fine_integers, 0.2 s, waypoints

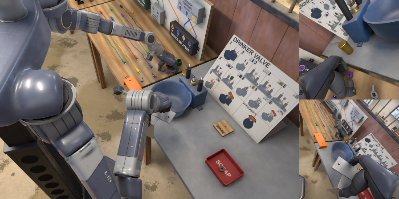R 365 -65 233, 0 0 -100, 71 71 0, 83, tips 15 -2 125, 24 96 126, 6 96 126, -10 43 56, -22 42 51. L 554 353 0, 0 0 -100, -90 43 0, 19, tips 17 -23 106, 17 -70 107, 7 -43 74, -10 -40 66, -22 -39 59. Base. Camera 215 -581 978, 15 61 -78, 97 -25 -1
36474,-6474,23292,-12037,-28992,-26,8277,1507,-196,12493,2377,9571,12567,587,9592,12551,-982,4336,5568,-2196,4187,5114,55417,35307,25,16694,-26592,-22,1874,1702,-2306,10606,1694,-7036,10737,654,-4324,7417,-987,-4006,6613,-2159,-3947,5917,0,0,0

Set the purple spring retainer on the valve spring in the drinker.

36464,-6545,23341,-12083,-29003,-36,6913,1671,3688,12296,2263,7565,12668,479,7775,12361,-991,4360,5544,-2127,4107,5097,55380,35313,-507,16744,-26610,-48,1968,1698,-2305,10602,1696,-7042,10733,655,-4326,7428,-990,-4013,6598,-2140,-3946,5919,26,-15,0
